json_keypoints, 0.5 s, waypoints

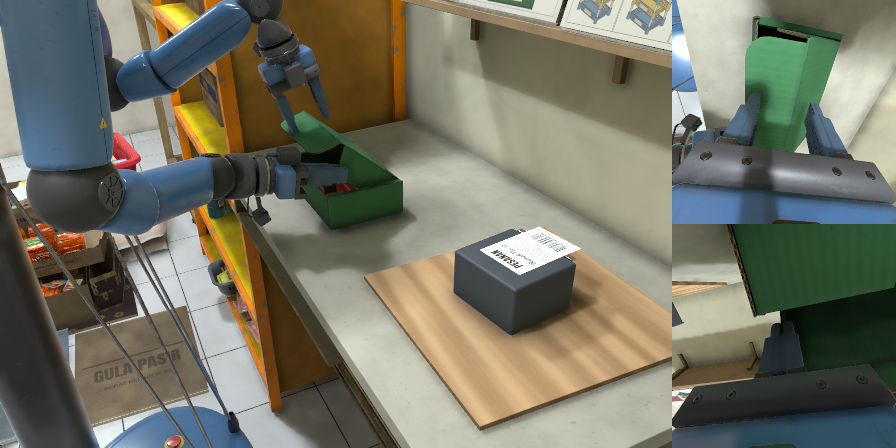R 444 -110 971, 97 -18 -18, 19 98 3, 2. L 455 16 1038, 28 -5 -96, 95 -16 28, 56. Base. Camera -18 -949 1401, 41 77 -48, 86 -50 -6
{"right": {"points": [328.2, -88.3, 992.3, 442.3, -120.3, 970.4, 446.3, -99.0, 971.0]}, "left": {"points": [421.4, 21.9, 1152.7, 490.8, 10.3, 1048.4, 419.4, 22.3, 1027.0]}, "base": [0.0, 0.0, 0.000]}

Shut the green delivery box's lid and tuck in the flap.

{"right": {"points": [327.7, -87.6, 993.6, 439.4, -131.3, 970.1, 447.8, -86.4, 971.2]}, "left": {"points": [411.6, 25.9, 1168.2, 486.9, 12.1, 1068.3, 416.7, 23.7, 1042.5]}}
